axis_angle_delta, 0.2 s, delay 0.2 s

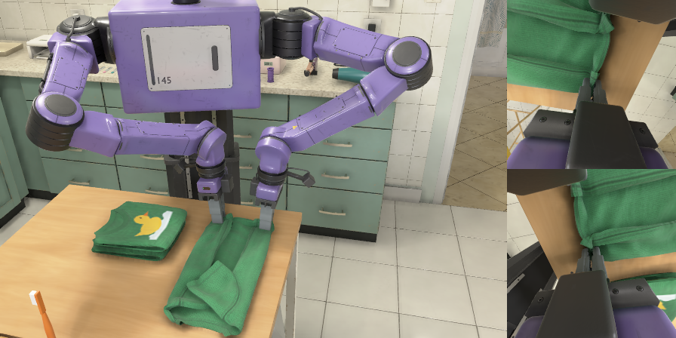R 223 49 817, 6 8 -100, 95 -30 4, 8. L 259 166 816, 2 -10 -99, -95 30 -5, 8. Base. Camera 1202 82 1504, -87 5 -49, 7 100 -2

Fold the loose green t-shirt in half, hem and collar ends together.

right position: 1.6 -0.5 3.4; rotation: 0.01 1.00 -0.01 1.3
left position: 1.7 -0.4 3.5; rotation: 0.50 0.87 0.01 1.6
base: 0.0 0.0 0.0
